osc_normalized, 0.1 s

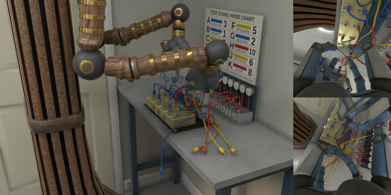R 434 -209 1041, 19 68 -71, 96 -27 0, 0, tips 0 -8 162, 129 0 171, 0 9 162, -115 0 177. L 407 -69 1048, -17 -18 -97, 55 80 -24, 51, tips 0 35 179, 35 0 179, 0 -35 179, -36 0 179. Camera -202 -1204 1485, 35 86 -38, 92 -39 -3

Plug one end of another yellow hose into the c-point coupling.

[-0.004, 0.002, 0.002, 0.004, -0.003, 0.001, 1.00, 0.000, 0.000, 0.000, 0.000, 0.000, 0.000, 0.000, 0.000, 0.000, 0.000, 0.000, 0.000, 0.017, -0.008, 0.025, -0.041, 0.031, 0.062, 0.48, 0.000, 0.000, 0.000, 0.000, 0.000, 0.000, 0.000, 0.000, 0.000, 0.000, 0.000, 0.000]
